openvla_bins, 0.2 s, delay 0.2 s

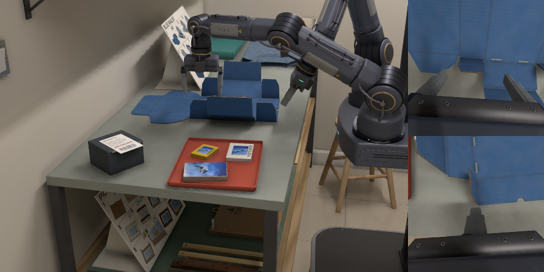R 272 -115 1813, -44 78 44, 17 -40 90, 0. L -6 -156 1846, 2 91 40, 98 5 -17, 110. Base. Camera 1540, -2 -91 -40

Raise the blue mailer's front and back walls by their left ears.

127 133 131 128 128 128 0 129 134 131 128 126 127 255 128 128 128
